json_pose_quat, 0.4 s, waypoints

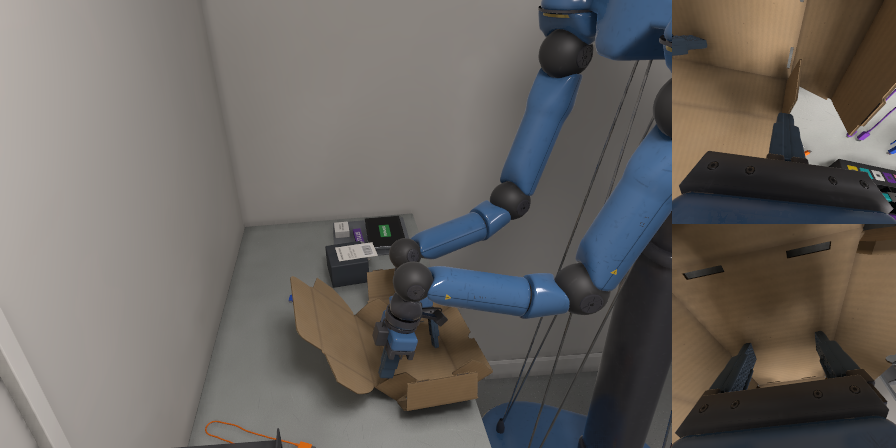R 478 36 19, -3 38 -92, -100 -8 0, 84. L 572 185 97, 26 3 -97, -7 100 1, 0. Base. Camera 678 952 885, -3 -87 -49, -99 8 -8
{"right": {"position": [0.478, 0.036, 0.019], "rotation": [0.132, -0.720, 0.666, 0.142], "gripper": 0.084}, "left": {"position": [0.572, 0.185, 0.097], "rotation": [0.130, -0.034, 0.991, 0.008], "gripper": 0.000}, "base": [0.000, 0.000, 0.000]}

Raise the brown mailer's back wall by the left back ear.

{"right": {"position": [0.478, 0.034, 0.005], "rotation": [0.128, -0.720, 0.668, 0.140]}, "left": {"position": [0.543, 0.182, 0.090], "rotation": [0.140, -0.034, 0.990, 0.007]}}
